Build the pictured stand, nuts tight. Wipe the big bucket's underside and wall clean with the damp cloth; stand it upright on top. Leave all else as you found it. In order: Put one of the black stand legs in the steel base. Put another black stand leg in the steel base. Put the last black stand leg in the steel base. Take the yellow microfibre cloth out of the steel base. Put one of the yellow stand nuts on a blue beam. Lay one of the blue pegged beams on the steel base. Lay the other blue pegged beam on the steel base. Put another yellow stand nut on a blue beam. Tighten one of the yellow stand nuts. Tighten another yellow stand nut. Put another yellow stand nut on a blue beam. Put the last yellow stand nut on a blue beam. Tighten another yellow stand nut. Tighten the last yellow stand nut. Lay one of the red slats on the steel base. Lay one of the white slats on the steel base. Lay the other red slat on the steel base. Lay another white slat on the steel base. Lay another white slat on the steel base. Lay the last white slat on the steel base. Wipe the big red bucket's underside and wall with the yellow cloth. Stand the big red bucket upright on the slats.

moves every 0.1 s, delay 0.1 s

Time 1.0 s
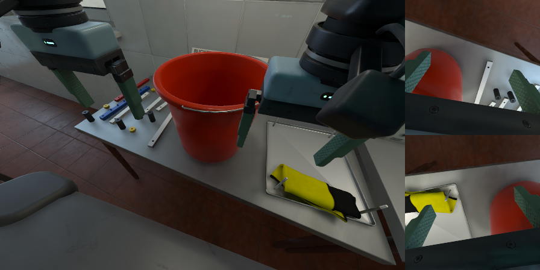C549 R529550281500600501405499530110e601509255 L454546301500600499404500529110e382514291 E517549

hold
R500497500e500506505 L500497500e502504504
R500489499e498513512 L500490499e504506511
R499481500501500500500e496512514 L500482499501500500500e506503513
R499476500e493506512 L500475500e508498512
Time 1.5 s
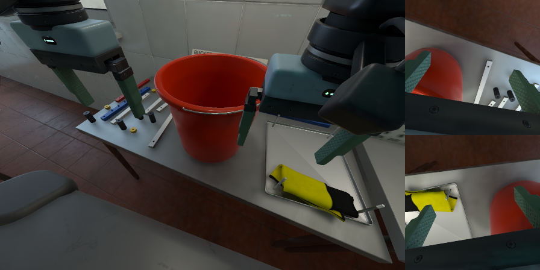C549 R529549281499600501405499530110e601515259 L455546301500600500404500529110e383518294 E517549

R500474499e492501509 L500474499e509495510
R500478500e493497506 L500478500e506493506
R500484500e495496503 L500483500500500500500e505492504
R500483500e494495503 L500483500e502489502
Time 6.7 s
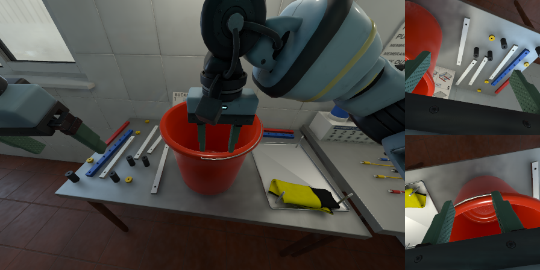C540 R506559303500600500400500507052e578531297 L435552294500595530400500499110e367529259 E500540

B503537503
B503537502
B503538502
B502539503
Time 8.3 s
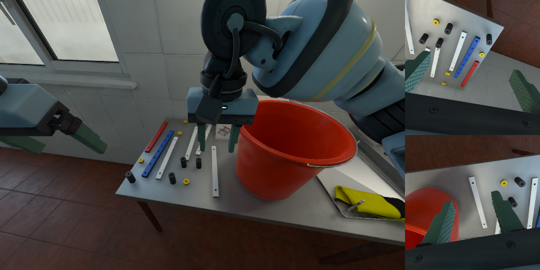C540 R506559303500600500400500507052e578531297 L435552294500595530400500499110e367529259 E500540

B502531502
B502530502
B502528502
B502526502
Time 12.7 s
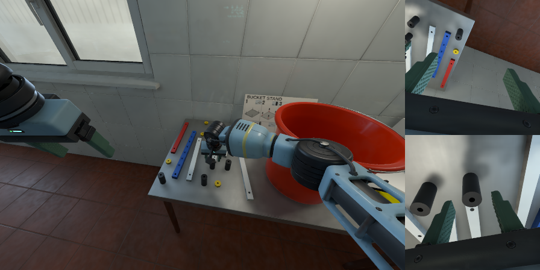C540 R511640362501598521400499506052e566568299 L436561299500596527400500500085e367532261 E500540

R501523504 L507543525495501500500
R501520504 L507543525496501500500
R500512503 L508543525496501500500e508515514
R500504501500501500470 L508543525496501500500
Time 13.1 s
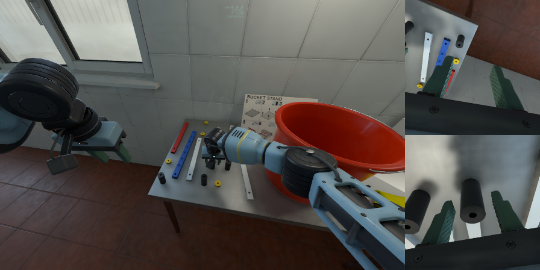C540 R512649364501598521400499506052e561573298 L439578309500598520400499502052e370540268 E500540

L508543525496501500500
L507544526495501500500
L507544526495501500500
L507544525496501500500e515517515
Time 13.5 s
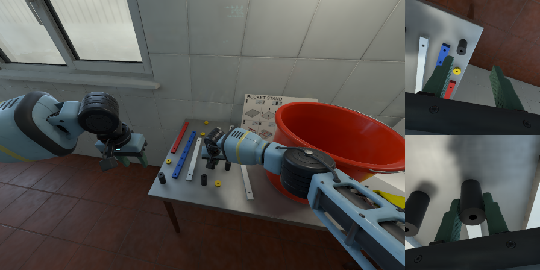C540 R512650365501598521400499507030e560574298 L443600321500599512400499503052e375548275 E500540

L508543525496501500500e517516515
R500500500500500500490 L508543526496501500500e520518516
L508544526496501500500e522519515
R500498500 L507543525496501499500e523520515
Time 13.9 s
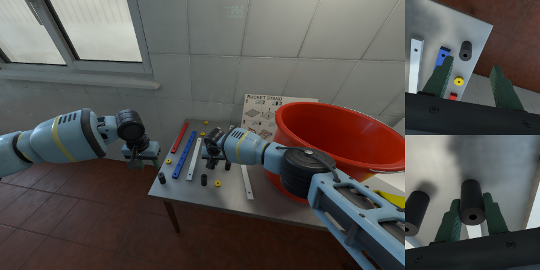C540 R512650365501598521400499507029e560574298 L446619332500600505400499505052e384556283 E500540

R500487500 L506535521497501500500
R500479500 L505528516498501500500
R500481501 L503514510
L501504503500500500500
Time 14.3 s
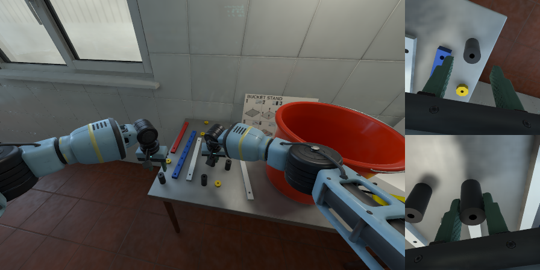C540 R512643365501598521400499507029e562571298 L448633340500600500400500507052e393563288 E500540

hold
L500499500500500500500
R500497499 L500502500
R500482495 L499513500
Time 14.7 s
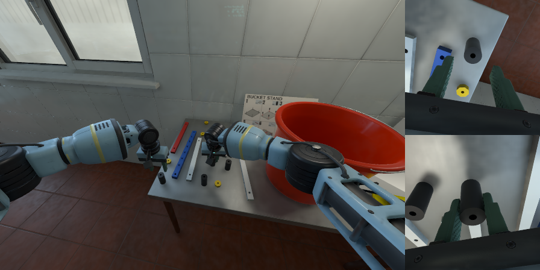C540 R512643364501598521400499507029e563570299 L448634340500600500400500507052e394564288 E500540

R500466491499500500500 L499525500
R500455488498500500500 L500528500
R500452487497500500500 L500526500
R501450486497500500500 L500524500
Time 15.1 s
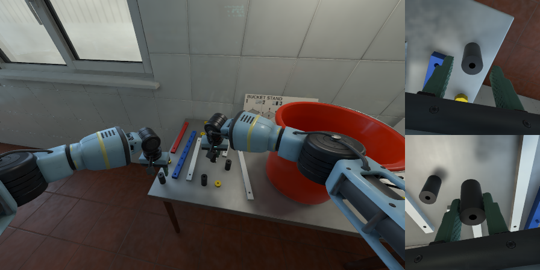C540 R512630361501598520400499507029e568563300 L448642340500600499400500507052e395568288 E500540

R500450486497500500500 L500521500e505507500
R500450486497500500500 L500512500
R500450486 L500504500500500500470
R501451487498500500500
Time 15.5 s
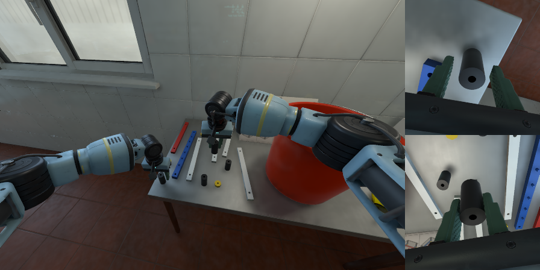C540 R512606354500599516400499507029e573552300 L448651341500600499400500507051e397572288 E500540

R500449487497500500500
R500449486497500500500 L500499500
R500451486497500500500
R502452483
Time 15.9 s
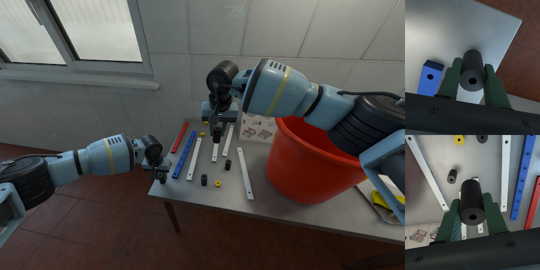C540 R512586349500599513400499507029e576541299 L448651340500600499400500507029e397572288 E500540

R506454479498500500500
R513459474497500500500 L500500500500500500490
R518466468497500500500e521475489 L500497500
R524477463497500500500e531478485 L501483497
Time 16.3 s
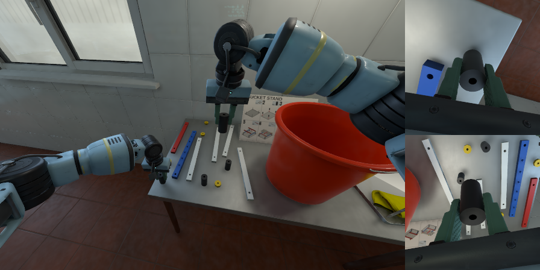C540 R516564338500600510400499507029e579531296 L448651340500600499400500507029e397572288 E500540

R528485459497500500500e537482482 L501466493e496491500
R531493458497500500500e539487479 L500458486e483481496
R532500459497500500500e539495479 L499459477e479477495
R534501460496500500500e539502479 L499457474e480478492
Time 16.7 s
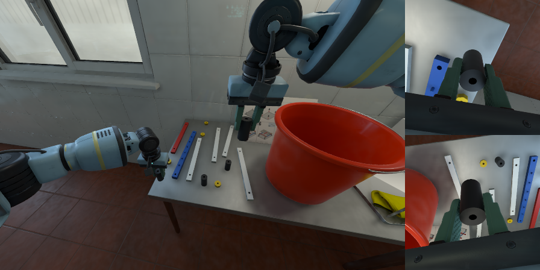C540 R528559320500600507400499507029e595522288 L448637336500600500400500507029e393567287 E500540

R537499464497500500500e538503476 L500456475e483479491
R542501472497500500500 L500458475e485480492
R545502480496500500500 L500457474
R539501492 L500457475
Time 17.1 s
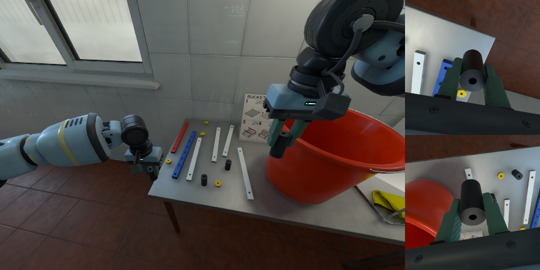C540 R545558306500600503400499507029e612524278 L448618325500600500400500507029e385557283 E500540

R529501501498500500500 L500457475
R516501503 L499457474
L499457474e492478492
L500457475
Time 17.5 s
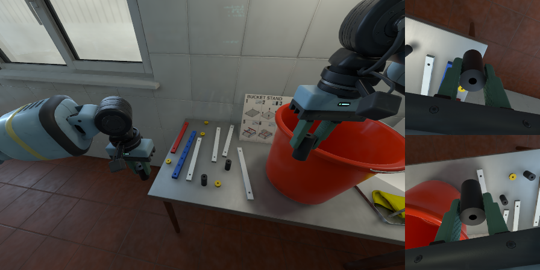C540 R556559305499600500400499507029e621528271 L448599313500600500400500507029e380550280 E500540

R500500500 L500458475
L500465479
L500473484
L500485491
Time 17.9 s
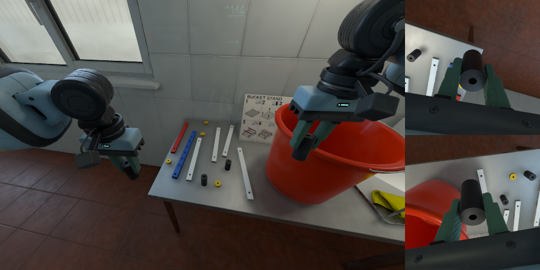C540 R556559305500600500400500507029e621528271 L448582304500600500400500507029e378541277 E500540

L500495497
hold
hold
hold
B500498499
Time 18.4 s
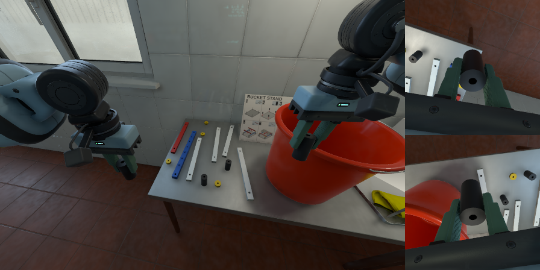C540 R556559305500600500400500507029e621528271 L448580302500600499400500506029e377540276 E500540

B500495498
B499492497
B499489496
B499487495
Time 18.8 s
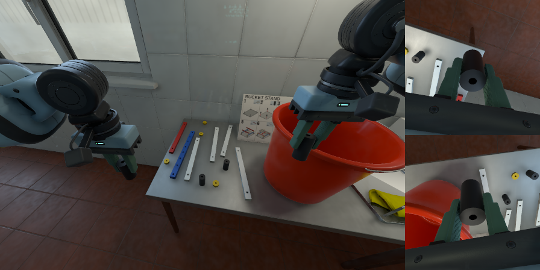C540 R556559305500600500400500507029e621528271 L448580302500600499400500507029e377540276 E500540

B499485494
B499482493
B499480493
L502499500 B499478492
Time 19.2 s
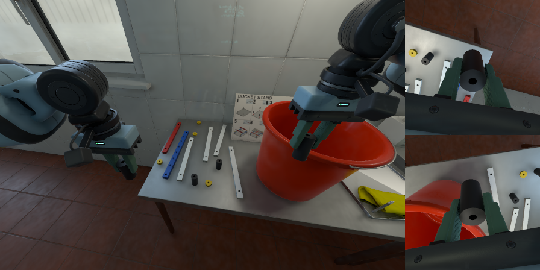C540 R556559305500600500400500507029e620528272 L448580302500600499400500507029e377540276 E500540

B499476491
B498474490
B498472489
B498470488
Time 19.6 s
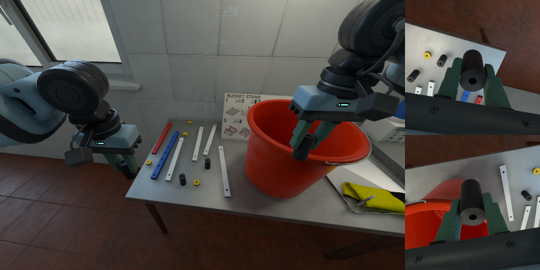C540 R556559305500600500400500507029e619528272 L448580302500600499400500507029e376540276 E500540

B498468488
B498467488
B498466487
B498465486
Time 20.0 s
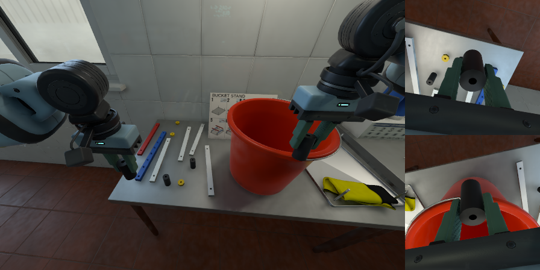C540 R556559305500600500400500507029e619528272 L448580302500600499400500506029e375540276 E500540

B497463486
B497462485
B497462485
B498462485
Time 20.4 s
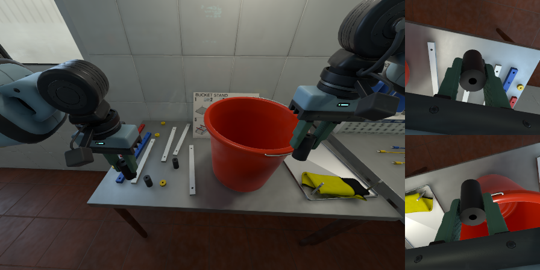C540 R556559305500600500400500507029e619528272 L448580302500600499400500507029e375540276 E500540

B498461485
B497460485
B497460485
B497461485
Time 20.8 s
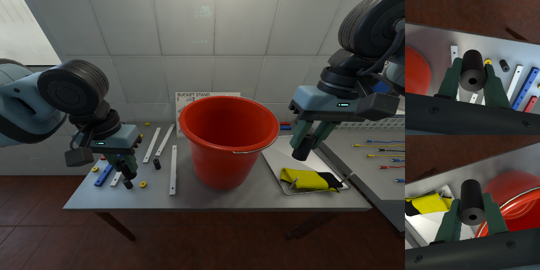C540 R556559305500600500400500507029e619528272 L448580302500600499400500507029e375540276 E500540

B497461485
B498462485
B498463486
B498463486
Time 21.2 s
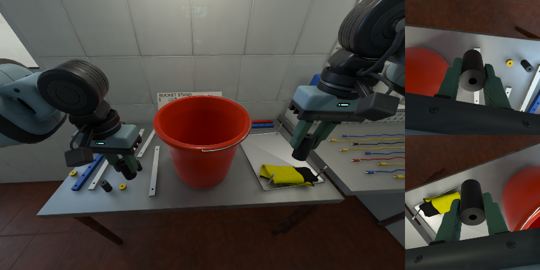C540 R556559305499600500400499507029e621528271 L448580302500600499400500506029e378540277 E500540

B497464486
B497465487
B498466487
B498468488
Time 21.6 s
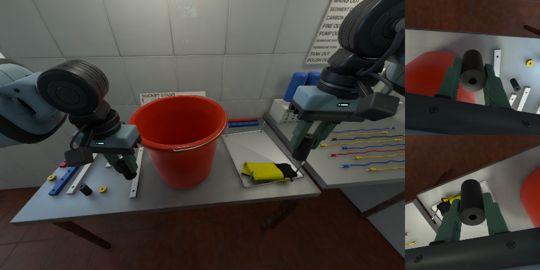C540 R556559305499600500400499507029e619528272 L448580303500600499400500506029e375540276 E500540

B498470488
B498471489
B498473490
B499475491
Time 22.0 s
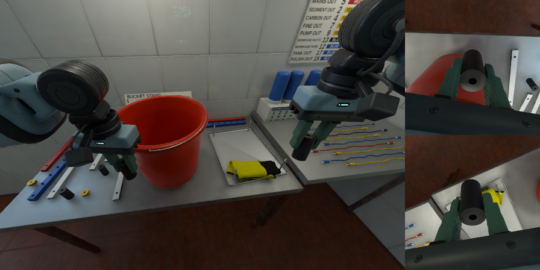C540 R556559305499600500400499507029e621528271 L448580302500600499400500506029e378540277 E500540

B499477491
B499479492
B499482493
B499484494
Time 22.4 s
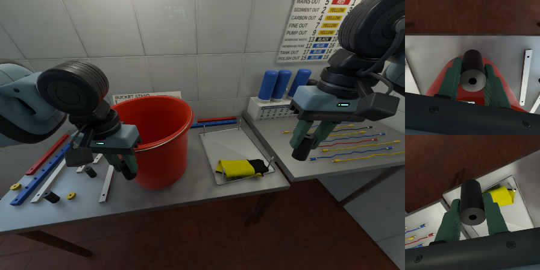C540 R556559305499600500400499507029e620528271 L448580302500600499400500506029e376540276 E500540

B499486494
B499489495
B499492497
B500494498
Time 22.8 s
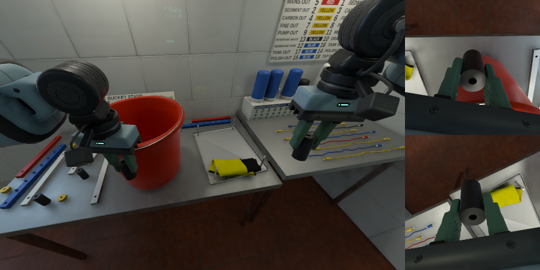C540 R556559305499600500400499507029e620528271 L448580302500600499400500506029e377540276 E500540

hold
hold
hold
hold
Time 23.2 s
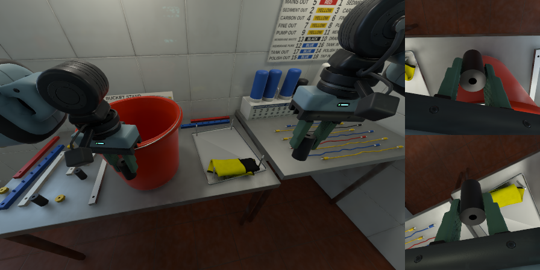C540 R556559305499600500400499507029e621528271 L448580302500600499400500506029e378540276 E500540

hold
hold
hold
hold
L516493495500497500500
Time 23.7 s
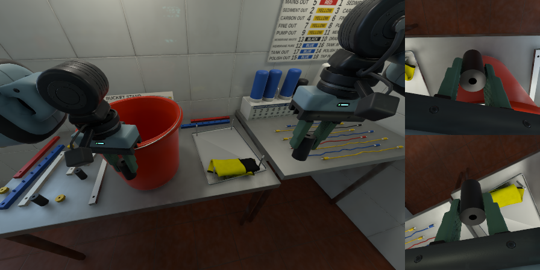C540 R556559305500600500400499507029e621528271 L448580302500600499400500506029e378540277 E500540

L533486490500494500500
L544484493500493500500
L548485500500492500500
L549488508500491500500
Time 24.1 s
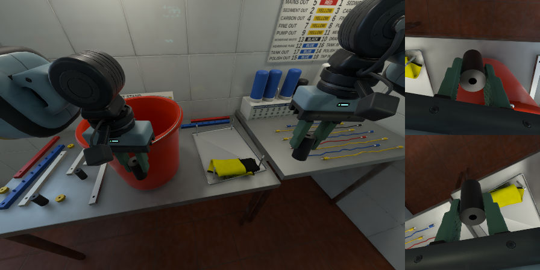C540 R556559305500600500400500507029e621528271 L460575300500600499400500499029e387536284 E500540

L548492516500491499500e546486520
L546496524500491499500
L544498529500492500500
L542502532500492500500
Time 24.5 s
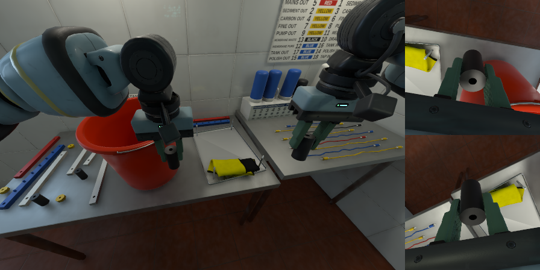C540 R556559306500600500400500507029e621528271 L481571307500600499401499485029e407530293 E500540

L541504533501492499500
L538512534501491499500
L533519534501491500500
L526528534501490500500
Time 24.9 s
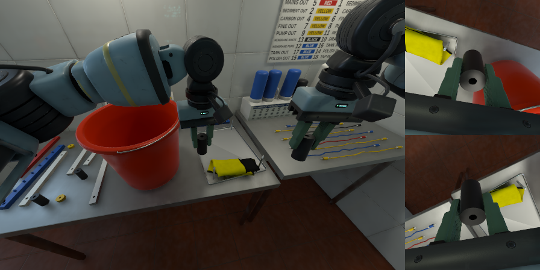C540 R556560306500600500400500507029e621528271 L499574321500600498404499473029e427531298 E500540

L518537532501490499500e525517504
L510543528501491499500e516519503
L504546524501492500500
L501548523501492500500
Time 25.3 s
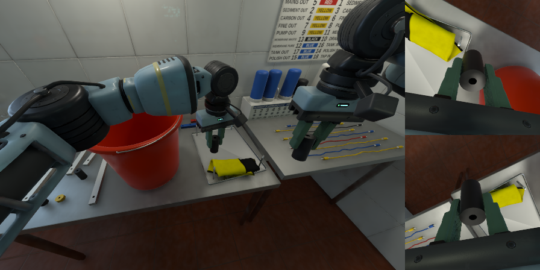C540 R556559305500600500400500507029e621528271 L508586333500600499408499461029e440538300 E500540

L499550521501493500500
L498550521501493500500
L498548521501492500500
L499541518500493500500
